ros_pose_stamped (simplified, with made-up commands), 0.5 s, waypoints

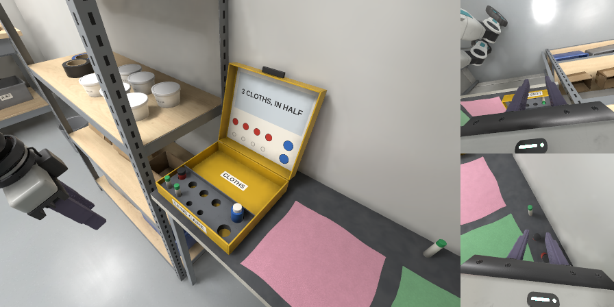R 347 -523 101, 42 13 -90, 28 -96 -1, 44. L 396 296 165, 20 -17 -97, 63 77 0, 43. Base. Head 3 41. Camera 154 4 551, 75 4 -66, 5 -100 0
right_pose: {position: {x: 0.3466, y: -0.5230, z: 0.1013}, orientation: {x: -0.964, y: -0.137, z: -0.224, w: 0.035}}
right_gripper: {position: 0.0440}
left_pose: {position: {x: 0.3957, y: 0.2960, z: 0.1647}, orientation: {x: 0.334, y: 0.933, z: -0.044, w: 0.124}}
left_gripper: {position: 0.0429}
base: {forward: 0.0000, left: 0.0000, turn_left: 0.000}
head: {pan: 0.051, tilt: 0.720}

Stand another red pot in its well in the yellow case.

right_pose: {position: {x: 0.3470, y: -0.5230, z: 0.0815}, orientation: {x: -0.962, y: -0.137, z: -0.232, w: 0.034}}
right_gripper: {position: 0.0410}
left_pose: {position: {x: 0.3957, y: 0.2961, z: 0.1643}, orientation: {x: 0.334, y: 0.933, z: -0.045, w: 0.123}}
head: {pan: 0.035, tilt: 0.721}
